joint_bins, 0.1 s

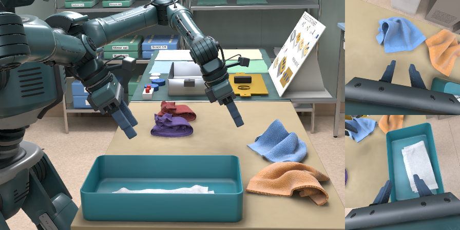R joints 116 26 -102 133 -104 68 -92, 356 -8 170, 43 25 -87, 43 -90 -4, 58. L joints 114 54 -122 109 73 -69 83, 517 296 110, 40 18 -90, 41 -91 0, 37. Torso joints 369. Base. Camera 912 -1008 576, -39 86 -32, 91 40 -3

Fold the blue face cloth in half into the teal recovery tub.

127 131 128 129 126 123 115 134 124 127 126 123 123 129 135 85 128 128 128 128
